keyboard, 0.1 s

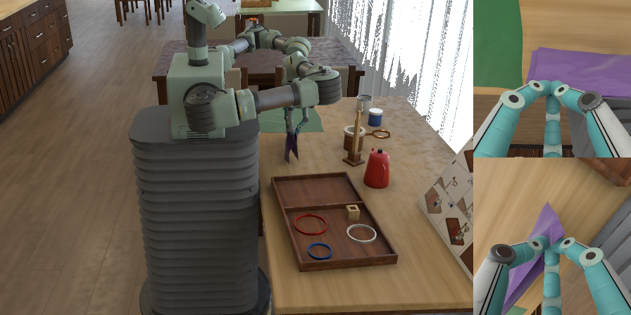R 192 742 1591, -2 99 -14, -100 -3 -9, 0, tips 0 -12 148, 6 3 148, -5 3 149. L 201 743 1808, -11 99 -2, 57 5 -82, 0, tips 0 4 149, 5 -4 149, -12 -6 148. Base. Camera 883, -1 47 88, 100 2 0

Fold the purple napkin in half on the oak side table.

R> a17 r6 s1 j2 z11 L> a17 r6 j2 z11
